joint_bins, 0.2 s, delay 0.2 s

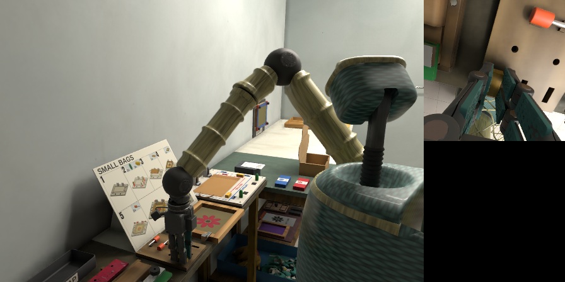R joints 144 -7 56 112 -36 -48 60, 480 228 21, 0 -1 -100, 31 -95 1, 16. Torso joints 462. Camera -182 784 595, 67 -70 -25, -72 -69 -1

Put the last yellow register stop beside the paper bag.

129 129 129 128 129 126 127 1 128
